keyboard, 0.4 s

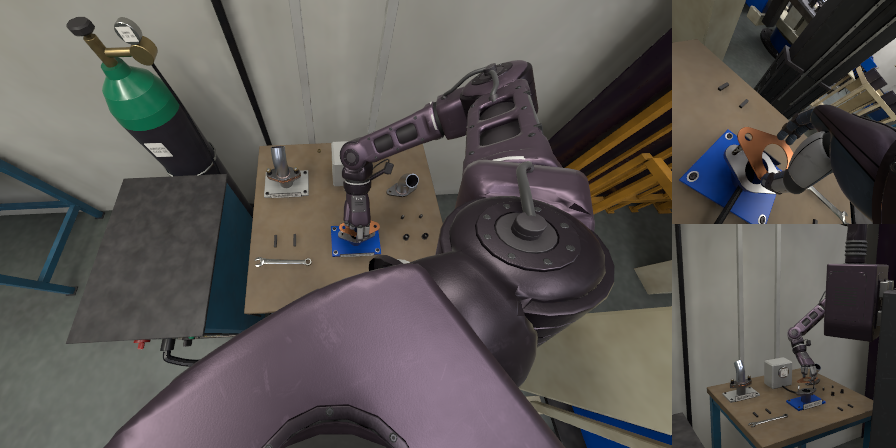R 65 611 267, 0 100 0, 5 0 -100, 45, tips 13 10 104, 20 67 105, 5 70 105, -8 36 47, -18 35 43. Base. Head -32 66. Camera 734, 0 91 41, 100 0 0

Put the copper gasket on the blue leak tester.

> a3 f5 w1 q1 x15
